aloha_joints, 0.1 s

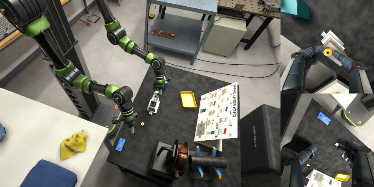R joints 7 3 104 -25 -76 -140, 523 -324 253, -1 0 -100, -67 74 1, 53, tips 0 -36 145, 12 34 146, -12 35 147. L joints -17 20 68 26 -59 134, 600 27 168, -2 3 -100, 58 -81 -4, 23, tips 0 22 144, 12 -18 145, -12 -19 146. Torso joints 844. Base. Camera 660 -607 1054, -16 54 -83, 94 33 4
[-0.289, 0.343, 1.191, 0.454, -1.032, 2.341, 0.18, 0.000, 0.022, 0.144, 0.012, -0.018, 0.145, -0.012, -0.019, 0.146, 0.130, 0.058, 1.811, -0.440, -1.331, -2.449, 0.42, 0.000, -0.036, 0.145, 0.012, 0.034, 0.146, -0.012, 0.035, 0.147, 0.844, 0.000, 0.000, 0.000]

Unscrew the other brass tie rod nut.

[-0.246, 0.453, 1.022, 0.663, -1.347, 1.695, 0.17, 0.000, 0.021, 0.144, 0.012, -0.018, 0.145, -0.012, -0.018, 0.146, 0.130, 0.059, 1.810, -0.440, -1.331, -2.449, 0.42, 0.000, -0.036, 0.146, 0.012, 0.035, 0.146, -0.012, 0.035, 0.147, 0.844, 0.000, 0.000, 0.000]
